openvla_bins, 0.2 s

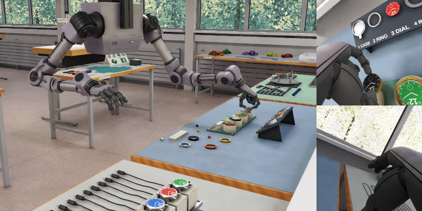R -171 6 1494, 54 84 -11, 49 -41 -77, 96, tips 15 -12 123, 26 105 124, 5 106 125, -16 106 122, -40 102 103. L 504 18 1969, -1 97 25, -99 -4 12, 18, tips 15 -23 109, 23 -67 110, 5 -45 63, -12 -42 56, -28 -40 51. Base. Camera 563, 1 -97 -24

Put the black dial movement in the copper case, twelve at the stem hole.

128 128 128 128 128 128 255 128 128 128 128 128 128 128 128 128 128 128 128 128 128 128 128 128 128 128 128 128 7 128 128 128 128 128 128 128 128 128 128 128 128 128 128 128 109 89 109
